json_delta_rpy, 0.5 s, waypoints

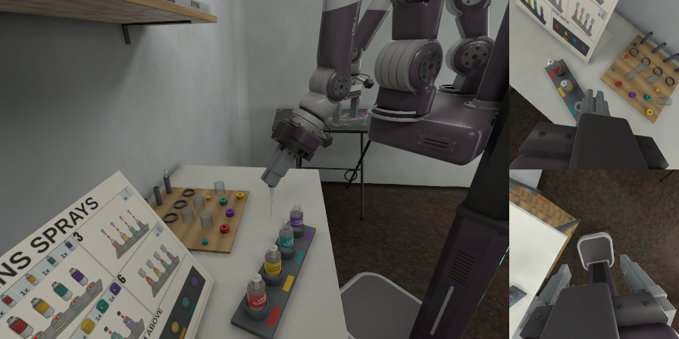R 349 -29 1019, 0 0 -100, 0 -100 0, 94. L 142 514 1024, 14 57 -81, 97 -24 0, 6. Base. Camera -230 824 1284, 73 -53 -44, -60 -80 -3

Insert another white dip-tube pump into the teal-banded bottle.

{"right": {"position": {"x": 0.1, "y": 0.1, "z": 0.0}, "rotation": {"roll": 0.1, "pitch": -0.1, "yaw": 0.0}}, "left": {"position": {"x": -33.8, "y": -13.3, "z": -0.4}, "rotation": {"roll": -0.1, "pitch": 0.4, "yaw": 5.5}}, "base": {"forward": 0.0, "left": 0.1, "turn_left": 0.0}}
